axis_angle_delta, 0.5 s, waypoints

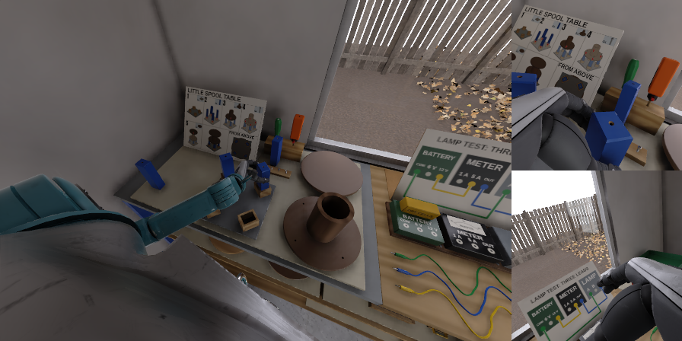R 459 -423 454, 58 58 -57, 70 -71 0, 96, tips 15 -12 123, 21 106 124, 4 106 125. L 480 254 139, 67 -45 -58, -55 -84 2, 57, tips 15 -11 125, 22 -82 125, 4 -83 125. Base. Head 33 48. Camera 113 43 626, 56 37 -74, 55 -84 0

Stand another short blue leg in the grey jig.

right position: 0.0 0.0 0.0; thumb: 0.0 0.0 0.0; index: 0.0 0.0 0.0
left position: 0.6 1.3 6.7; rotation: 0.05 0.22 0.97 4.6; gripper: 5.5; thumb: 0.1 0.0 0.0; index: 0.0 0.1 0.0; middle: 0.0 0.0 0.0
base: 0.0 0.0 0.0
head: -0.1 0.0
